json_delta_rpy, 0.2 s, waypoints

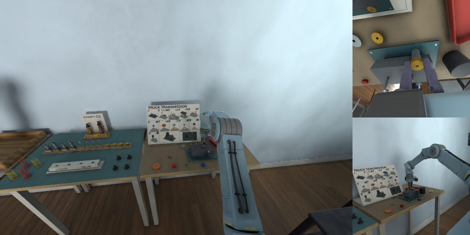R 704 -99 877, 0 0 -100, 8 -100 0, 23. Camera 29 174 1488, 86 -10 -51, -11 -99 0

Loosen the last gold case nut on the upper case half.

{"arm": {"position": {"x": -4.3, "y": -2.1, "z": 0.0}, "rotation": {"roll": 0.0, "pitch": 0.0, "yaw": 27.9}, "grip": 0.00}}
